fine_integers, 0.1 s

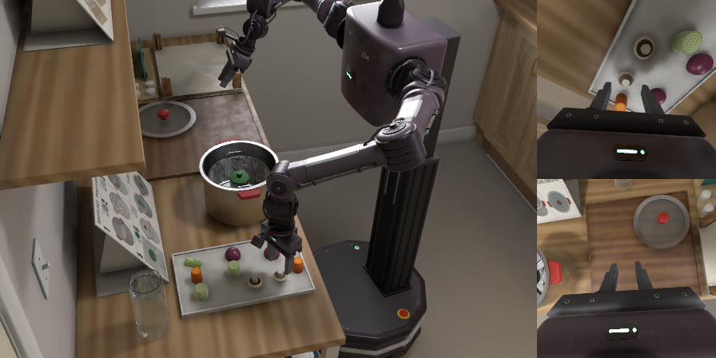R 436 -349 245, 53 -9 -84, -17 -99 0, 31. L 508 321 73, 0 0 -100, 33 -94 0, 54. Base. Camera 944 1296 1263, -29 -71 -64, -93 37 1
43575,-34943,24504,29619,-2562,8592,3070,50791,32070,7274,-30922,-5324,-1,5354,0,0,0

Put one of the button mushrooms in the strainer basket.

43562,-34932,24514,29622,-2567,8597,3070,50705,32158,5713,-30924,-5321,1,5354,-7,-14,-1
